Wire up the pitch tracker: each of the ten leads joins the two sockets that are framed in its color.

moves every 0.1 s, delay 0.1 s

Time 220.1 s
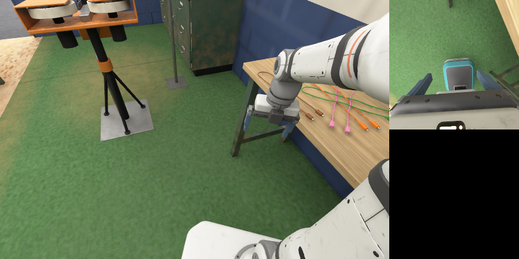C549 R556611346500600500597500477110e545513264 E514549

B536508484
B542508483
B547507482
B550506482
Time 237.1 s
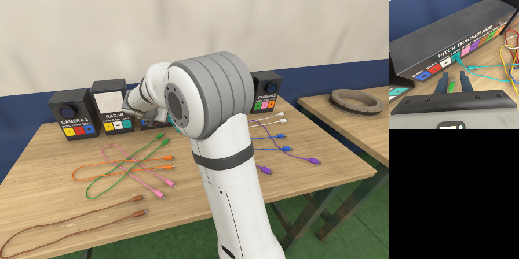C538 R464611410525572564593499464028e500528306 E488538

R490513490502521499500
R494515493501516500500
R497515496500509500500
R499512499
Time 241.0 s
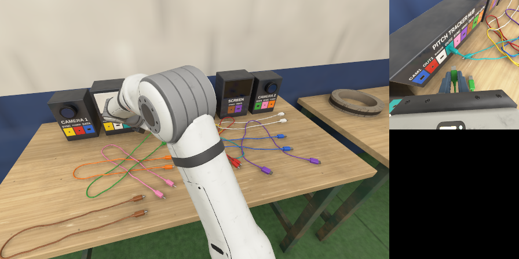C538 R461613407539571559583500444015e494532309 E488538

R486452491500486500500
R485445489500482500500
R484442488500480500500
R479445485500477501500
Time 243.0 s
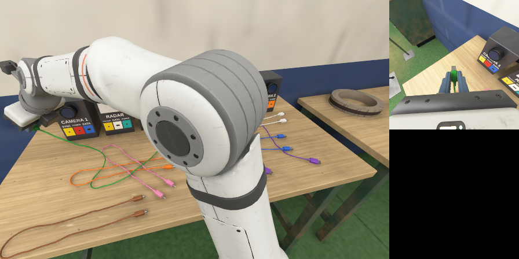C538 R382578350432571517524500597015e497524290 E488538

R480557486500475500500
R484560488499477500500
R485560489499479500500
R486556490500482500500
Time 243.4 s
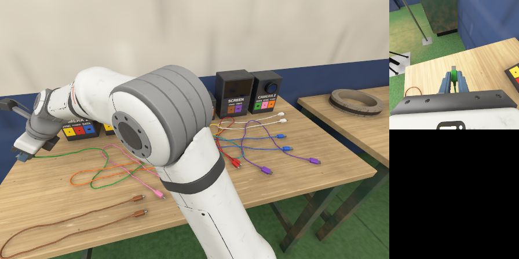C538 R373602343430571491488500599015e485532300 E488538

R487550492500485500500
R489541493500490500500
R491533495500494500500
R494521496
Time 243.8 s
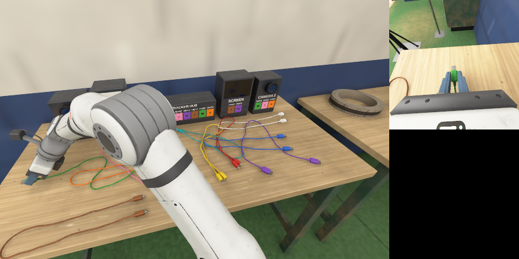C538 R367624340433570477468500595015e475541306 E488538

R496514498
R498507499
hold
hold
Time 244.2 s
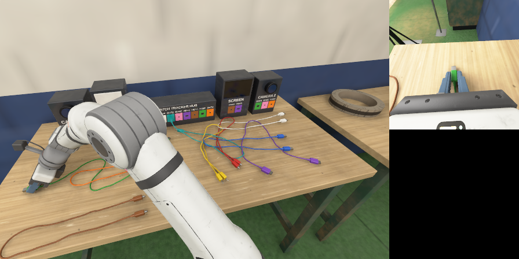C538 R365627339433570477468500595015e473542307 E488538

R500500500500500499510
hold
hold
hold
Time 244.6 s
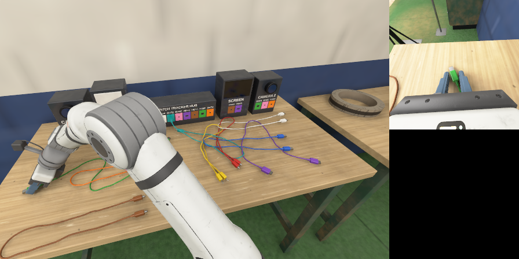C538 R365627339433571477468500595025e473542307 E488538

R501499500
R505491501
R511480502
R519464501500506500500
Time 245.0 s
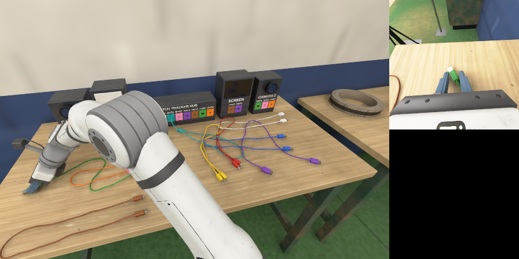C538 R369622339433571478469501595025e475540306 E488538

R524452499501513500503
R527444495501518500500
R528444495500522499500
R534448499500525498500
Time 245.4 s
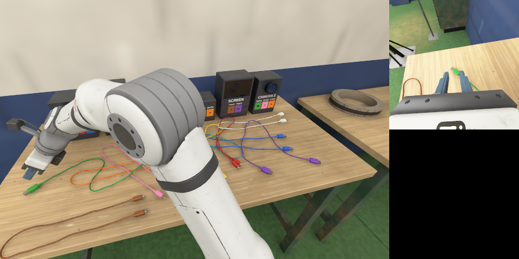C538 R379602338430571495493500600028e492526294 E488538

R541454505500527499500
R547467514500529499500
R551481523499531498500
R552492528499532498500
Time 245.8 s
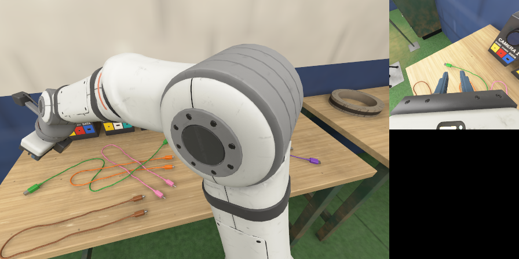C538 R398587344436573524535500594028e511519281 E488538

R552498529499532499500
R551501529499532499500
R550502530498532498500
R550502531498532498500
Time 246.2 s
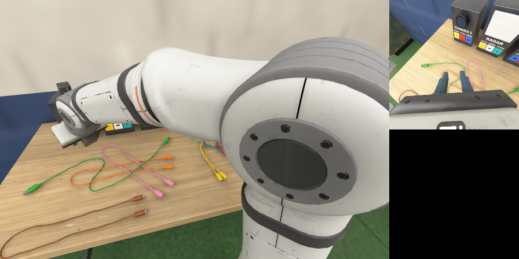C538 R420586356454574549573501568028e520517276 E488538

R550501531499533498500
R552501531499533498500
R552502532498533498500
R552507534498532499500
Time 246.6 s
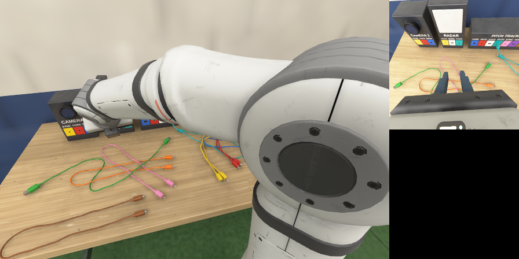C538 R442586369482576563596501527028e521517275 E488538

R550514537498532499500
R545525539498531499500
R537535540498529499500
R529544538498526499500
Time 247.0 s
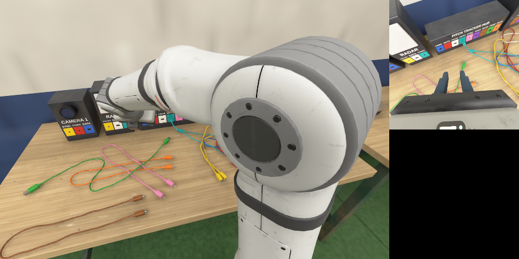C538 R461595385510577563598501483028e515518284 E488538

R522548535499523499500
R516545528499518499500
R511538521499513500500
R507528511500507500500
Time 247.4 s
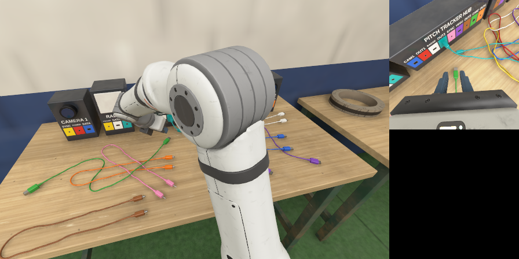C538 R468613397527578556590500457028e504524300 E488538

R503519505
R500509501
R500503500500500500500
hold
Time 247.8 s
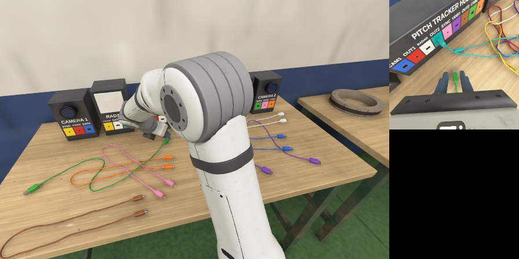C538 R469619399528578556589500455028e502526303 E488538

hold
hold
R501504500
R501509500
R501514500500501500500
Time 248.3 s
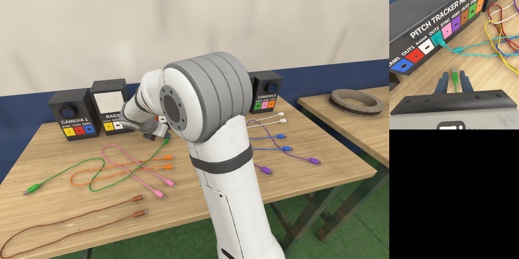C538 R469621399528578556589500455028e502526304 E488538

R501517500
R501516500
R501512499
R501508499500500499500
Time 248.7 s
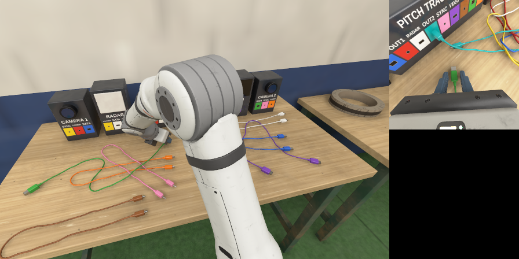C538 R470627399529578556589500454028e500528306 E488538

R500505500
hold
hold
R500503500499500500472
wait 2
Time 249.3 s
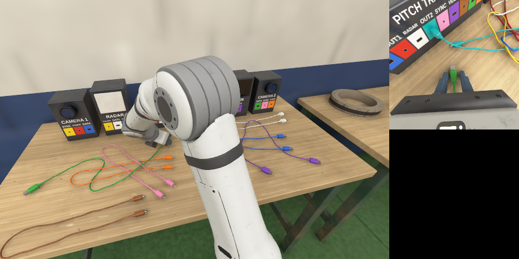C538 R469628399529578556589500454024e499528307 E488538

R500503500
hold
hold
R501501500
R501497500
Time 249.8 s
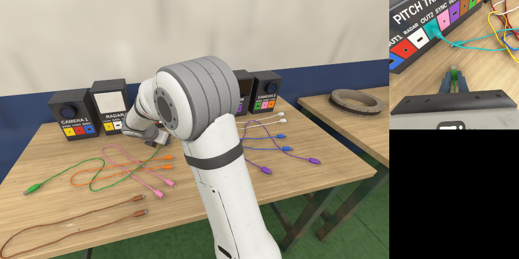C538 R469628399529578556589500454015e499528307 E488538

R501488500
R500478500
R500475500
R499478501
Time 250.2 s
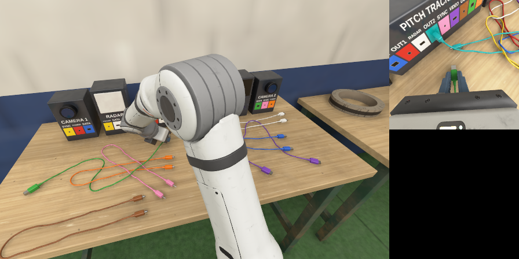C538 R469622398529578555589500454015e502526304 E488538

R500485501
R500493500
hold
hold
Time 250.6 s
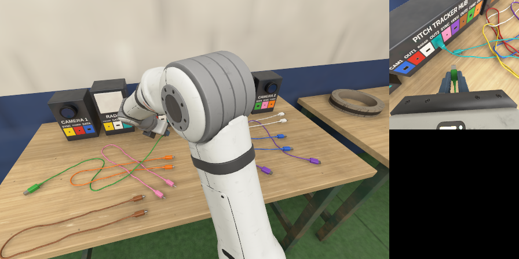C538 R469616399529578555589499454015e503526303 E488538

hold
R495492496500497500500
R488483491500493500500
R478472482501487500500
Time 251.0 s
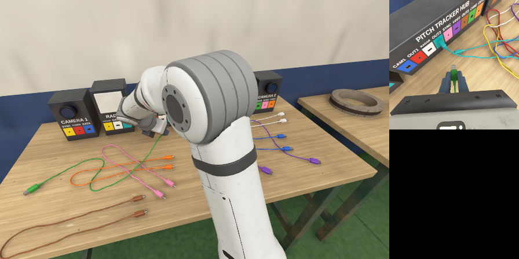C538 R467613397527578557591499458015e504524300 E488538

R470467476500481501500
R462469469500475501500
R457476466500472500500
R455486465500470500500
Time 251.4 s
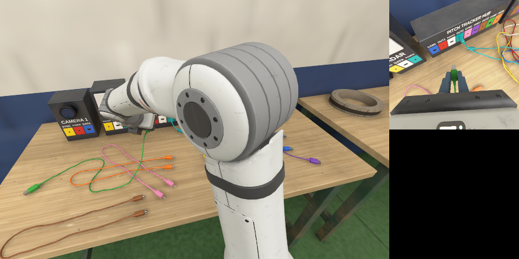C538 R452600385506578563600500491015e510520288 E488538

R456494465500469501500
R458498467500469501500
R459499468499469500500
R460500469499469500500
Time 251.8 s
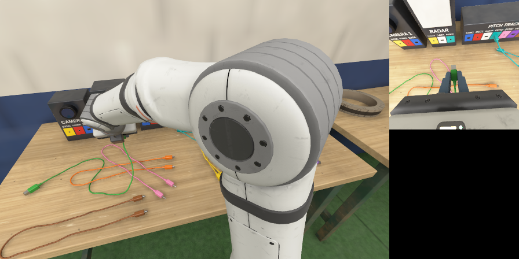C538 R433599370478578559593499536015e513518282 E488538

R461501470500469501500
R462500471500469501500
R462500471500468500500
R461500470500468500500
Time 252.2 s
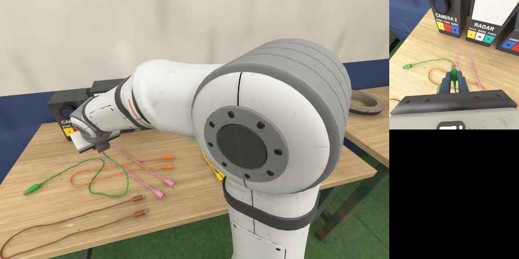C538 R415599355451578540562499578015e513518281 E488538

R461501470500469501500
R460501470499469500500
R459501469499469500500
R457506468499469500500
